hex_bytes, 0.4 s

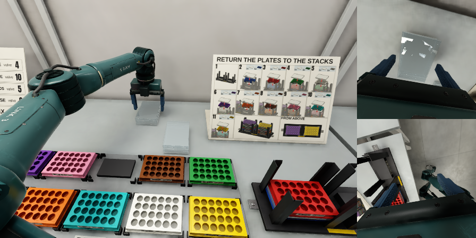R 431 269 28, -1 100 0, -4 0 -100, 104. L -125 402 584, -2 100 -1, 100 2 -8, 104. Base. Head 21 39. Camera 441, 0 62 78, 100 0 0

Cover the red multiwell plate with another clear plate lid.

8008008008008008000DF80080183C8008008000EC800800800800800
